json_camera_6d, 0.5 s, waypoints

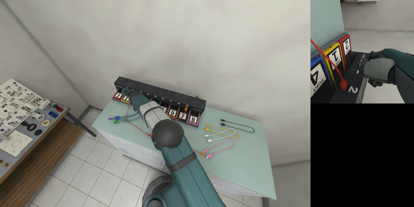R -179 -89 873, 20 -19 96, -94 -31 13, 0, tips 34 80 95, 29 111 121, 6 39 70. Base. Head 60 55. Camera 784, 0 -57 -82
{"arm": {"position": [-0.179, -0.089, 0.873], "rotation": [-0.276, 0.930, 0.242, -0.941, -0.313, 0.131], "gripper": 0.000, "thumb": [0.034, 0.080, 0.095], "index": [0.029, 0.111, 0.121], "middle": [0.006, 0.039, 0.070]}, "base": [0.000, 0.000, 0.000], "head": [1.049, 0.960]}

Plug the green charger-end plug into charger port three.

{"arm": {"position": [-0.139, -0.069, 0.859], "rotation": [-0.339, 0.919, 0.204, -0.915, -0.372, 0.155], "gripper": 0.000, "thumb": [0.032, 0.078, 0.096], "index": [0.029, 0.110, 0.121], "middle": [0.006, 0.040, 0.064]}, "base": [0.000, 0.000, 0.000], "head": [1.049, 0.960]}
